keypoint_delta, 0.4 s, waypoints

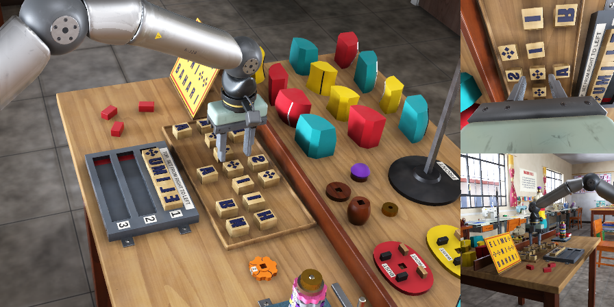R 50 801 1021, 0 100 0, -92 0 -38, 47. Base. Camera 1643, 3 62 78, 100 -5 0

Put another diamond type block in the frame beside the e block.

R499533499500499499500499499 B500500500
